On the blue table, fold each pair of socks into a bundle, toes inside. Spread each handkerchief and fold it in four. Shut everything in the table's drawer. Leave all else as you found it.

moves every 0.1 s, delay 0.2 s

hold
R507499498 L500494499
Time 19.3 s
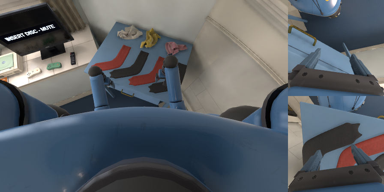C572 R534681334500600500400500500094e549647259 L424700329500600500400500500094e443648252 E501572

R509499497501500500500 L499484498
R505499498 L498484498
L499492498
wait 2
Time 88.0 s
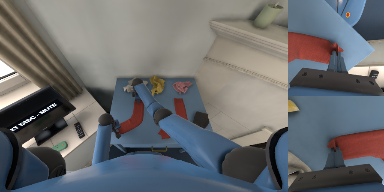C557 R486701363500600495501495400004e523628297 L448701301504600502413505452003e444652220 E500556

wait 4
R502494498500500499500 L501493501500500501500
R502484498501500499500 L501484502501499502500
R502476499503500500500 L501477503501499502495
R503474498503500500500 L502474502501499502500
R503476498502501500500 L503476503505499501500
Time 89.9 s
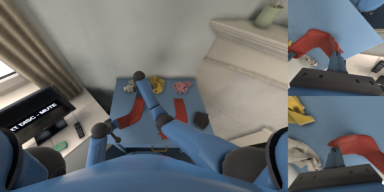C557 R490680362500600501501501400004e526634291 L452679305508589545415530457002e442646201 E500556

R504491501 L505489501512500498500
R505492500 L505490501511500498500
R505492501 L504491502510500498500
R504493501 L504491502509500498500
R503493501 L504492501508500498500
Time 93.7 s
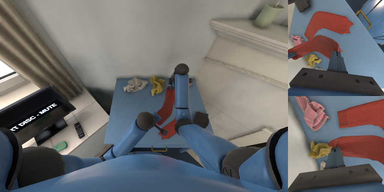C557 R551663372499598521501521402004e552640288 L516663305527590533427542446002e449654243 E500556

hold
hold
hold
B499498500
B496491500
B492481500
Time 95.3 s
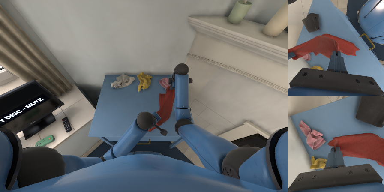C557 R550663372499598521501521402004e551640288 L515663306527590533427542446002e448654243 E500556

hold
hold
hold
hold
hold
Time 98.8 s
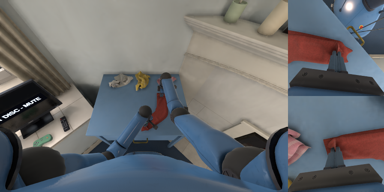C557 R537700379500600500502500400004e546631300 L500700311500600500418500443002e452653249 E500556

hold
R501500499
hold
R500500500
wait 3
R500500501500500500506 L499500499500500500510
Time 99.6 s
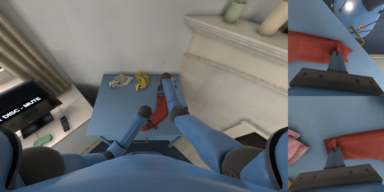C557 R537700378500600500502500400004e546631300 L500700311500600500418500443002e452653249 E500556

R500500502500500500515 L498500498500500500516
R500500504 L497500498
R500500504500500500524 L497500498499500500525
R500499505 L497500497
R500500506500500500516 L496500497500500500513
R500500505 L496500497
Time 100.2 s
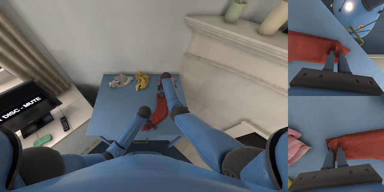C557 R537700380500600500502500400020e546630301 L499700311500600500418500443024e451653248 E500556

R500500504500500499510 L496500497500500500510
R500499505 L496501496
R499499505500500500504 L496500496500500500503
R500498504 L495498497
R500495503 L495495497
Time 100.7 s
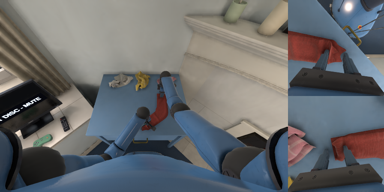C557 R537700383501600500502500400046e545626305 L497700309500600500418500443047e449654246 E500556

R500490501 L495490496501500500500
R500484501 L494485496502500499500
R499482500 L494482496
R499483499 L495482497501500499500
R500489499 L497489498501500499500
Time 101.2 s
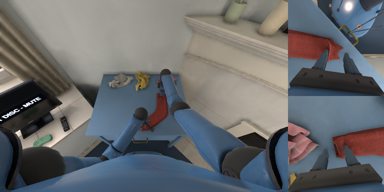C557 R537696384500600500502500400051e545625306 L494696307501600501418502443050e447654243 E500556

R500496500 L499497499
hold
hold
R497496486500505500500 L485496502501502500500
R494493471500511500500 L469492503502505500500
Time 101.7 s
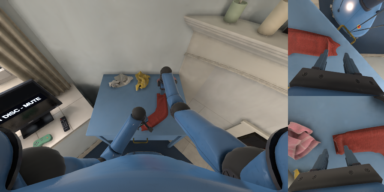C557 R536691384500600500502500400051e545626305 L493691306502600503418503443050e446654242 E500556

R492493459500514500500 L458491503502506500500
R490492455500515500500 L453492503502507501500
R487496454500516500500 L452495504502507501500
R484499457500518500500 L454498505501508502500
R480501456500518500500 L453500505501508503500
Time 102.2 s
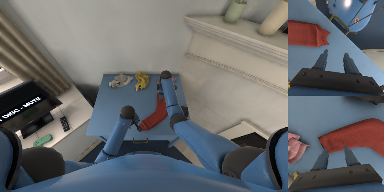C557 R533688369500600501483501402051e545639290 L476688308503600505413505450050e443654236 E500556

R477502455501518499500 L452500506501508502500
R474502453501516499500 L450501505500508502500
R472502452501514499503 L450501504500507502500
R471503454500513500500 L451501505500506502500
R471504456500513500500 L453501505500506503500
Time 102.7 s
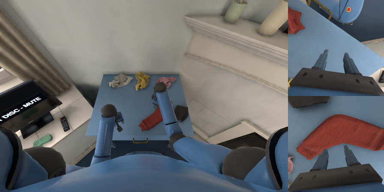C557 R522688344502600503452503412051e543649269 L450687310501600506407504464050e444654230 E500556

R472505460500514500500 L457502505500506503500
R474505464501514499500 L461502505500507502500
R478504469501516499500 L466501504500508502500
R482505475501516500500 L472501503500508503500
R487507482500512500500 L480501503500506503500
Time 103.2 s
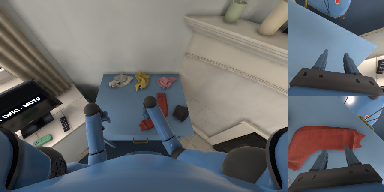C557 R507690321504600504431506428054e544653253 L426688312500600506403501476050e446654235 E500556

R490509488500508500500 L486501502500505502500
R492513491 L489500502500504501500
R494516492 L491500502500503500500
R495514494 L493501501500502500500
R496512495 L495501501500502501500
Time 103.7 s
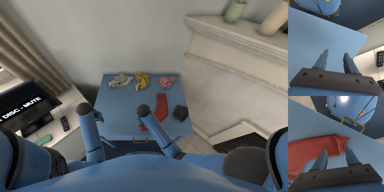C557 R500695312506600504418507443054e545653248 L415689313497600506401498487050e445654239 E500556

L497500500
R500502499
R500500500
hold
hold
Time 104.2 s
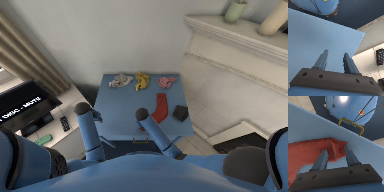C557 R498700310506600504418507443054e546654247 L412689314497600506401497490050e444654240 E500556

R500501500
R501502500500500500493
R502502501
R503501502500500500485
R503500503
R503500503500500500476
R504500502
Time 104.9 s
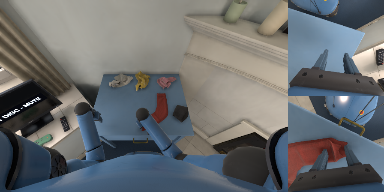C557 R499701310506600504418507443053e546654247 L412689314497600506401497490050e444654240 E500556

R504501502500500500492
R504502502
R504504503500500500490
R504505503
R504504502500500500494
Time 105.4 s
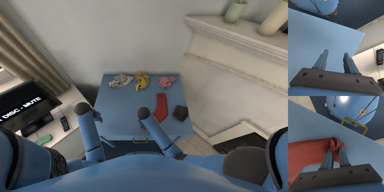C557 R501701311505600504418507443021e547654247 L412689314497600506401497490050e444654240 E500556

R504504502500500500494 L500500501
R504504502
hold
hold
R502503500500500500490
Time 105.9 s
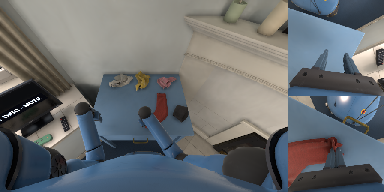C557 R503701313505600504418507442006e547654247 L413689314497600506401497490050e444654240 E500556

hold
hold
hold
R501504499
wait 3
R502494501499499500500
R504487501498499501500
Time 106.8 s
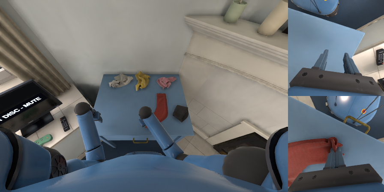C557 R503701313505600505418507443005e547654247 L412689314497600506401497490050e444654240 E500556

R505482502497498501500
R506480504498497501500
R509481507499495501500
R513484509499493500500
R514487510500493500500
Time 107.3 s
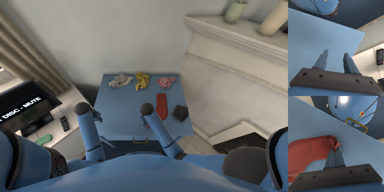C557 R505694314504600502420504440005e546653248 L412689314497600506401497490050e444654240 E500556

R513490509500495500500
R508494505500497499500
hold
hold
hold
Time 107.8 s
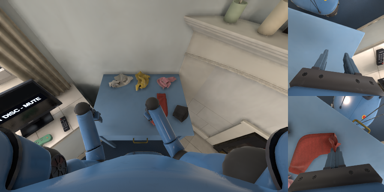C557 R511687318503600502426503432005e546653251 L412689314497600506401497490050e444654240 E500556

R506500505500497501500
R512500511499494501500
R516500515499493501500
R518500516500492501500
R517501516499492501500
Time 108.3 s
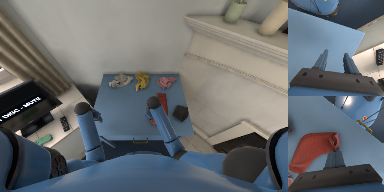C557 R514688321503600501430503429005e546653252 L412689314497600506401497490050e444654240 E500556

R515502516499493501500
R513504517499493502500
R512506517499494502500
R511508517498494501500
R510510517498494501500
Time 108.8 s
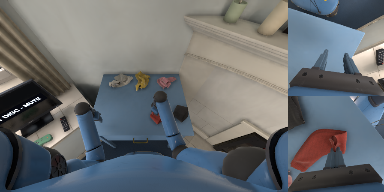C557 R522689330500600499440499420005e547652257 L412689314497600506401497490050e444654240 E500556

R510512516497495503500
R509513515495496504500
R508513513494497504500
R506512511495498503500
R504508506497499502500
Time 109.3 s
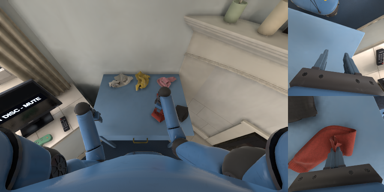C557 R528695339495600493448492415005e547650266 L412689314497600506401497490050e444654240 E500556

hold
hold
hold
hold
hold
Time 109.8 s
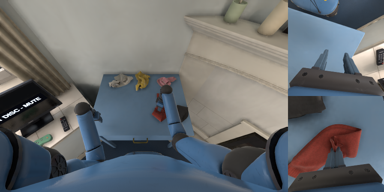C557 R530698342492599488450486414005e547648271 L412689314497600506401497490050e444654240 E500556

hold
R499500500
hold
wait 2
R501500502500500500510
R502500503500500500517
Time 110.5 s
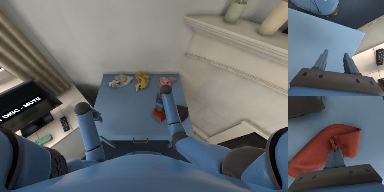C557 R529698342492599488450486415005e547648271 L412689314497600506401497490050e444654240 E500556

R502500503
R503500503500499499528
R503500504
R503499505500500500518
R504497506
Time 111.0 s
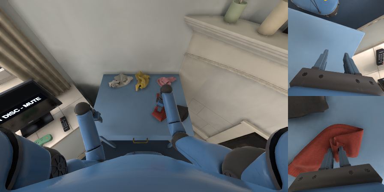C557 R531698343493599488451486414028e547648272 L412689314497600506401497490050e444654240 E500556

R504495506501499500504
R505488508504495498500
R505481511508490496503
R505480514509488496500
R505484517507487496500
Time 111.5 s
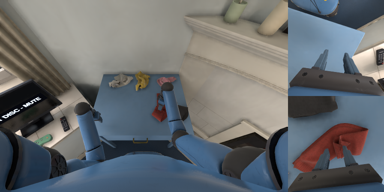C557 R533694347496600492455491411046e547647274 L412689314497600506401497490050e444654240 E500556

R505491524504485498500
R504497531501483500500
R504500537500484500500
R504501539500486500503
R503500534500488500500
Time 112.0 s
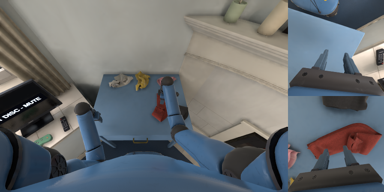C557 R535689361500600500482500402046e546644281 L412689314497600506401497490050e444654240 E500556

R502499527501490500500
R502499515
hold
R500500500500500500500
hold
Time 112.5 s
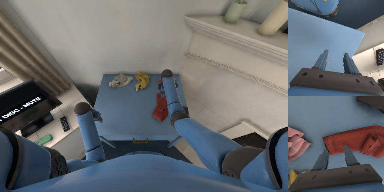C557 R537689375500600500498500400049e546635295 L412689314497600506401497490050e444654240 E500556

hold
hold
R500508508498499500500
R500517516495498500500
R500518515495498500500
R500517510497498500500
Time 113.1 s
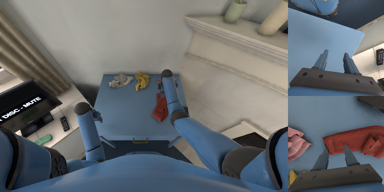C557 R536691376500600499499499400049e546633298 L412689314497600506401497490050e444654240 E500556

R500514505
R501510502
R501505500
R500501500
hold
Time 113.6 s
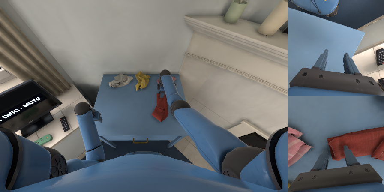C557 R536700381500600493502493400049e545624307 L412689314497600506401497490050e444654240 E500556

hold
hold
R500501499
R500503499500500500494
R500502498
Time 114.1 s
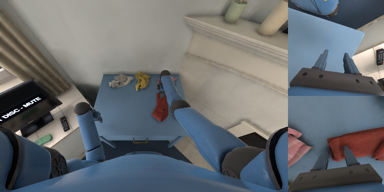C557 R536700381500600494502494400049e545624307 L412689314497600506401497490050e444654240 E500556

R500500497500500500486
R500500496
R500500496500500500490
R500501496
R500501496500500500492
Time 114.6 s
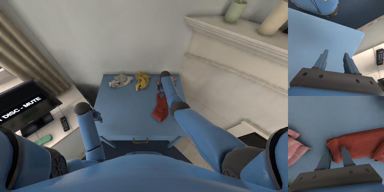C557 R536701379500600493502493400029e545625306 L412689314497600506401497490050e444654240 E500556

R500502496
R500503496500500500492
R500504495
R500505495500500500494
R501505495499500500494
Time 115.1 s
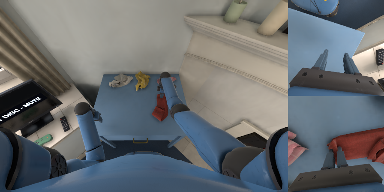C557 R536701378500600494502494400013e545628304 L412689314497600506401497490050e444654240 E500556

R501504495
hold
R500505497
hold
hold
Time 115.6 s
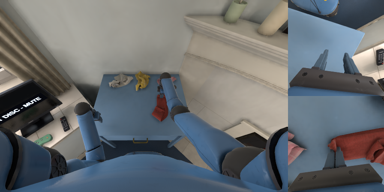C557 R536701376500600494502494400007e545629302 L412689314497600506401497490050e444654240 E500556

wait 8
R500495498502501500500
R500488495504502500500
R500482494506502500500
R500478492507502500500
R500478490509504500500
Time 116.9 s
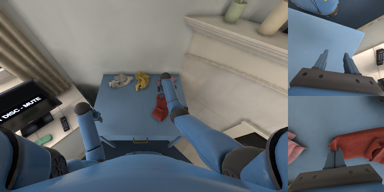C557 R536699375500600497500497400007e546633298 L412689314497600506401497490050e444654239 E500556

R499481488510506499500
R498483486510507499500
R498484484510507499500
R498486484509506499500
R498489487507505499500
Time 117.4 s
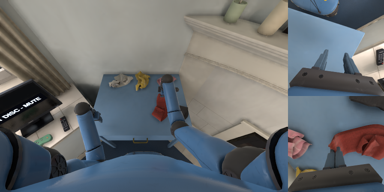C557 R536688370502599514492514401006e546643284 L412689314497600506401497490050e444654240 E500556

R499494492
hold
R500500501
hold
hold
